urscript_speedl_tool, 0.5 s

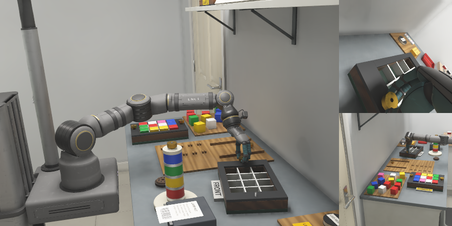R 225 516 1141, 0 100 -1, 29 -1 -96, 19, tips 6 23 104, 19 54 105, 4 54 105. Base. Camera 1493, -2 28 96, 100 7 0

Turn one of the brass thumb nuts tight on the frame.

speedl(in_tool([0.001, 0.001, 0.001, 0.00, 0.00, 0.00]), a=5)
rq_move(172)
set_thumb([-0.022, -0.028, 0.004])
set_index([0.004, 0.021, 0.005])
set_middle([0.000, 0.017, 0.004])
set_base([0.000, 0.000, 0.000])
